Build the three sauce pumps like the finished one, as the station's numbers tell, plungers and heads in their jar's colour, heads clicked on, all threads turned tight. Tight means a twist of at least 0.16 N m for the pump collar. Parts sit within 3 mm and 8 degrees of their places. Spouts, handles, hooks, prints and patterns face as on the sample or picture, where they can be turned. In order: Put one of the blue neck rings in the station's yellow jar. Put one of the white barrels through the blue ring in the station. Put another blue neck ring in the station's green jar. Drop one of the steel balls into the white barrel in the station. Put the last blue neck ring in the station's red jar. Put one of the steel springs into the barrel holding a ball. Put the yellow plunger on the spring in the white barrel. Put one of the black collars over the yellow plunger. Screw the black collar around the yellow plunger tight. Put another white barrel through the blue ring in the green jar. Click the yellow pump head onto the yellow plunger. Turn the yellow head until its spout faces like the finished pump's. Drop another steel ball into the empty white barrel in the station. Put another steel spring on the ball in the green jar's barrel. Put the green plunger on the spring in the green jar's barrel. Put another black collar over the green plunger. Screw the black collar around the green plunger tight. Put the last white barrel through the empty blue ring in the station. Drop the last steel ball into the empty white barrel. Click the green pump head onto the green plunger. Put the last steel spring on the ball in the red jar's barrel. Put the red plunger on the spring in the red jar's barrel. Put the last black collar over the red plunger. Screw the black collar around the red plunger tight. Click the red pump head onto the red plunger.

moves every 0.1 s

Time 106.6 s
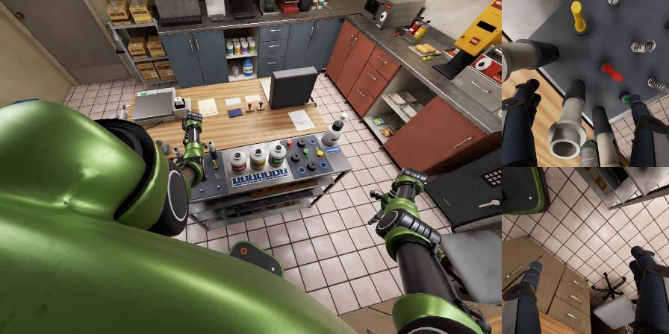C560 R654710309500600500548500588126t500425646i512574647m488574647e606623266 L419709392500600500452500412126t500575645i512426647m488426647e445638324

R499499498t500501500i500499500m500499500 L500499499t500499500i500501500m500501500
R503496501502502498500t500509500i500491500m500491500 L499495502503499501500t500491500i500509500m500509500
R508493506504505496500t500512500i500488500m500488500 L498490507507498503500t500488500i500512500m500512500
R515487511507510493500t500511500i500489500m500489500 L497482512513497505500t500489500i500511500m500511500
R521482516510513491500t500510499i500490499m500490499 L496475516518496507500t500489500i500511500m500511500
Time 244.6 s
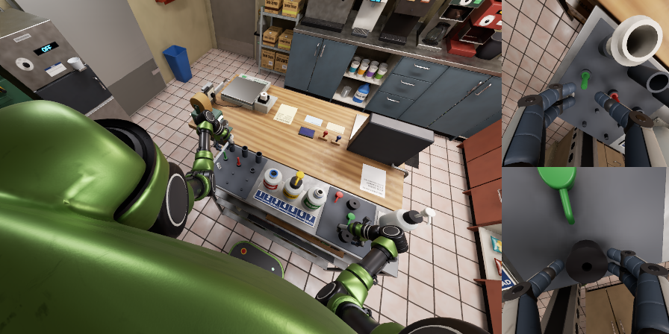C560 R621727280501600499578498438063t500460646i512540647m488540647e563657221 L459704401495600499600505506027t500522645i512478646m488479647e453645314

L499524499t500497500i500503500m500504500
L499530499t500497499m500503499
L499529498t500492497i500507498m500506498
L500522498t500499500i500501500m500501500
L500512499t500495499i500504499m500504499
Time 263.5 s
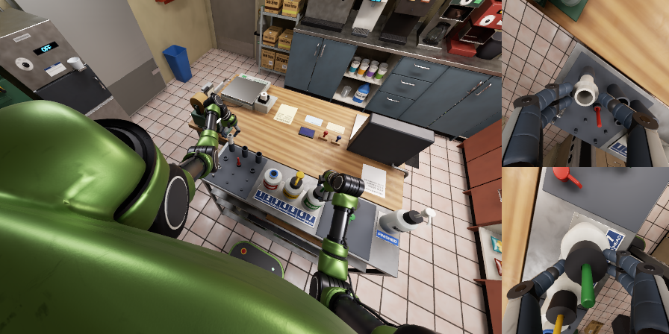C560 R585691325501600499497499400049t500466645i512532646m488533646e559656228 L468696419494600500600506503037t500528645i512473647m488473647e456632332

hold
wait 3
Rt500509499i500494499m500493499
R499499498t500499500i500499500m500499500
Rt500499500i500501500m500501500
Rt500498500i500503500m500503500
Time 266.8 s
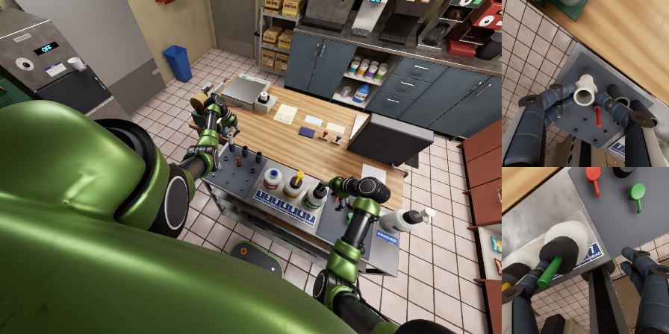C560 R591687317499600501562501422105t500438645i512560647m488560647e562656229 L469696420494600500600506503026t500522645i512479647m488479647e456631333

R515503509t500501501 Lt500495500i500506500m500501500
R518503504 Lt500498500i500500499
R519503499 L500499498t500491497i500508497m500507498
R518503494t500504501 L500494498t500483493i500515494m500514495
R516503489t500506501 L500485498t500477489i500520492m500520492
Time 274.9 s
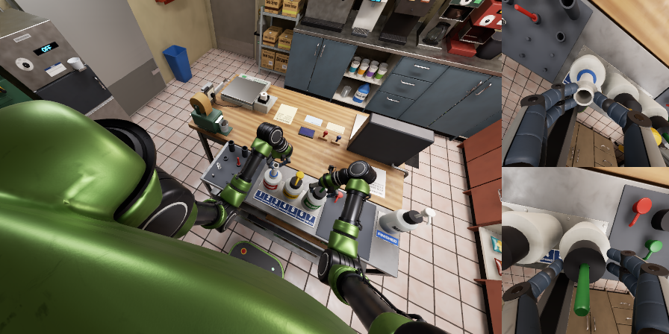C560 R585693325500600500598500480063t500459645i512539646m488539646e567652243 L531675353493600501600507503020t500519644i512482646m488482646e472654288

hold
hold
Rt500501500
hold
R499500500 L499499499
L499499499
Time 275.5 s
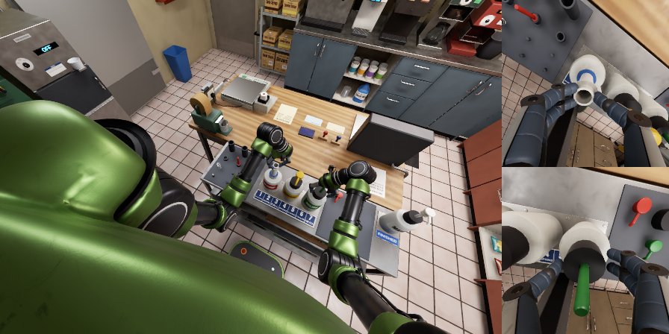C560 R585693325500600500598500480062t500459645i512539646m488539646e567652244 L531675353493600501600507503020t500519644i512482646m488482646e472654288

hold
R500499499
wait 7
R499499498
hold
hold
hold
R499500499t500504500i500496500m500496500
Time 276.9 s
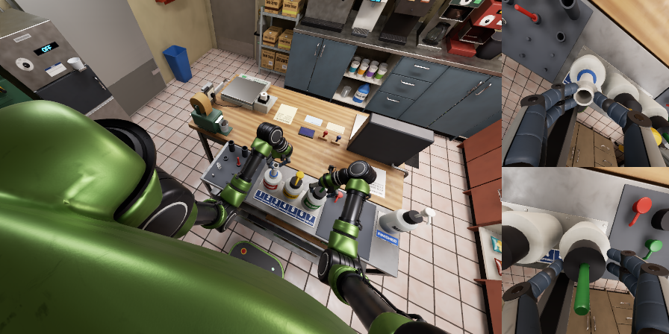C560 R585693325500600500598500480062t500460645i512539646m488539646e567652244 L531675353493600501600507503020t500519644i512482646m488482646e472654288

Rt500505500i500495500m500495500
Rt500505500m500495500
Rt500500501i500495500m500495500
R500500499t500499500i500495500m500495500
R500500499500502500500i500495500m500495500
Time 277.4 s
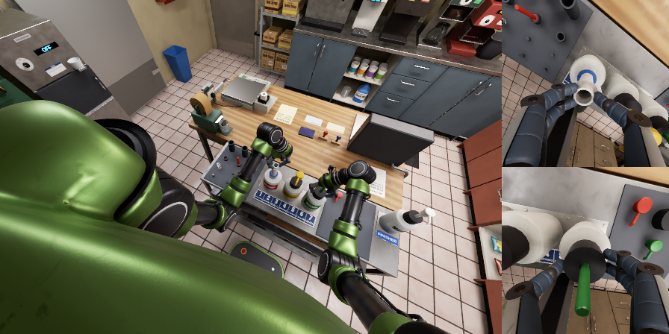C560 R585693325500600500598500480054t500462646i512533647m488533647e567652244 L531675353493600501600507503020t500519644i512482646m488482646e472654288

R500500499500513500500t500503499i500499500m500498500
R499500499500526500500t500510498i500495499m500495499
R499500499500536500500t500517497i500491498m500490498
R499499499501540500500t500518496i500488497m500488497
R499499499501542500500t500518496i500487497m500487497
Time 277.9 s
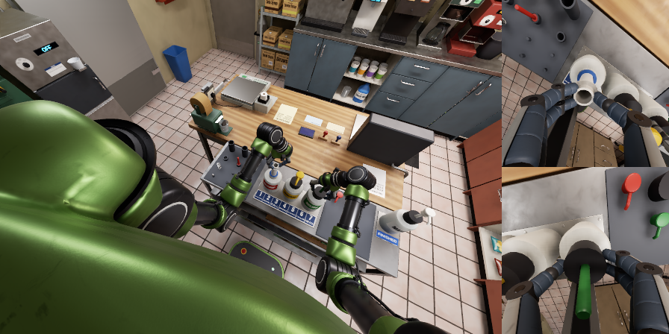C560 R585693325500600499585500448050t500465645i512532646m488532646e565654238 L531675353493600501600507503020t500519644i512482646m488482646e472654288

R500499499501542500500
R500499499500542500500
R500498499500542500500m500486497
R501498500501543499500
R500499499501544500500
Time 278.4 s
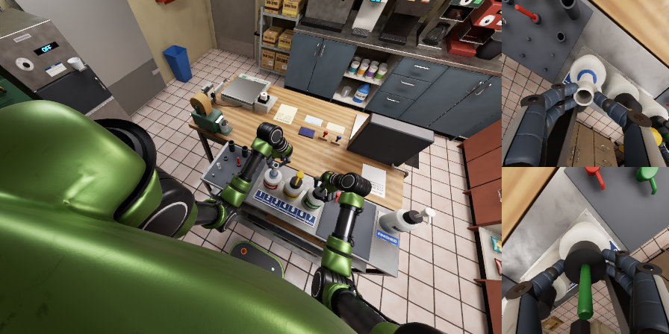C560 R585693325500600499536500407049t500465645i512531646m488532646e561656231 L531675353493600501600507503020t500519644i512482646m488482646e472654288

R499499499501544500500
R497499498500541500500
R495499498500530500500t500516497i500491498m500483496
hold
hold
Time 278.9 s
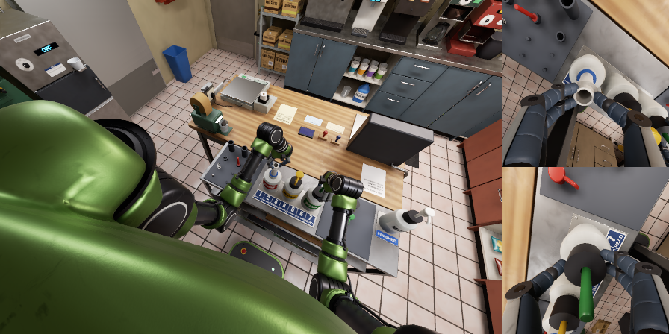C560 R585693325500600500494500400048t500465645i512529646m488533646e558656227 L531675353493600501600507503020t500519644i512482646m488482646e471654288

hold
hold
R495499499500502500500
hold
Li500519492m500516494
L497502499
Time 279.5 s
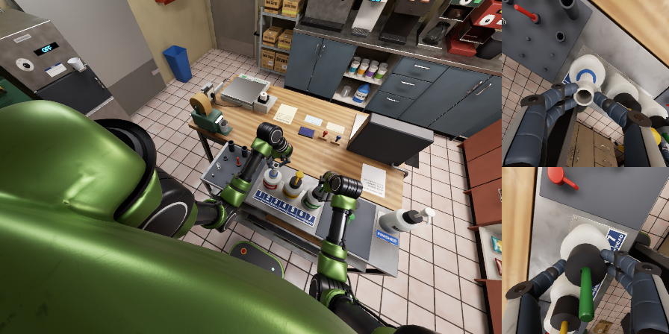C560 R585693325501600500493500400048t500465645i512529646m488533646e557656227 L531675353493600501600507503020t500519644i512482646m488482646e471654288

L497507499
L498516499
L498527500
L498534500
L498535500
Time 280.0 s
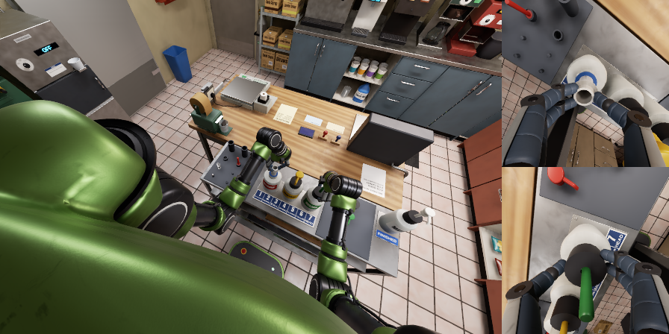C560 R585693325501600500493500400048t500465645i512529646m488533646e557656227 L531683353493600500600507503020t500519644i512482646m488482646e469655286

L498529499
L498521499
L498513499
hold
hold
